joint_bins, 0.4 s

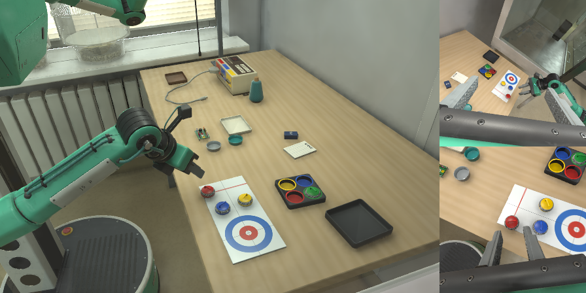R joints -5 24 -2 123 38 -81 155, 488 -255 121, 46 35 -82, 66 -75 5, 34. L joints 54 39 -30 126 -99 70 19, 527 75 504, 35 -82 -46, -83 -50 26, 110. Torso joints 724. Camera 476 -895 623, 10 82 -57, 99 -16 -5

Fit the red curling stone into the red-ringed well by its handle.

139 122 109 104 115 123 127 79 128 128 128 128 128 128 128 255 128
